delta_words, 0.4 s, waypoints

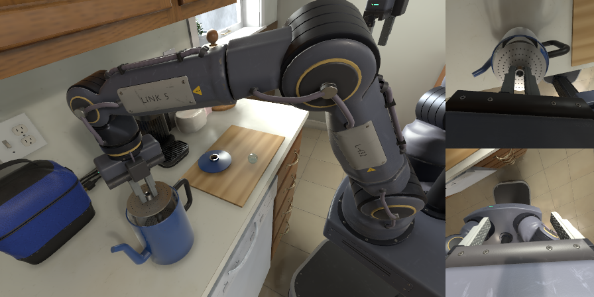R 401 204 663, 0 100 0, 78 0 63, 110. L -203 352 315, 0 100 0, 78 0 63, 15. Base. Camera 549, -7 62 78, 99 11 0

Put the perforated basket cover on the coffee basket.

R right 0 tipaway 0 L right 2 down 10 near 1 tipaway 0 close 15 B500500500
